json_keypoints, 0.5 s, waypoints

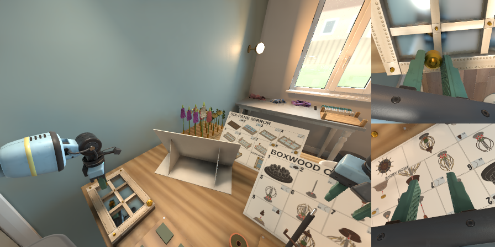R 544 -217 255, 20 2 -98, 48 87 11, 39. L 392 536 87, -1 0 -100, -55 -83 1, 24. Base. Head 26 26. Camera 199 41 568, 81 40 -43, 44 -90 0
{"right": {"points": [520.3, -219.6, 372.9, 530.0, -242.8, 252.0, 558.1, -191.7, 258.7]}, "left": {"points": [392.7, 536.3, 207.1, 379.8, 517.9, 87.2, 404.0, 554.3, 87.0]}, "base": [0.0, 0.0, 0.000], "head": [0.459, 0.449]}

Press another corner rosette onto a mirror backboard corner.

{"right": {"points": [520.4, -219.6, 372.7, 530.2, -242.9, 251.8, 558.3, -191.7, 258.5]}, "left": {"points": [374.3, 628.2, 195.5, 369.0, 620.0, 75.5, 379.1, 637.2, 75.5]}, "base": [0.0, 0.2, 0.000]}
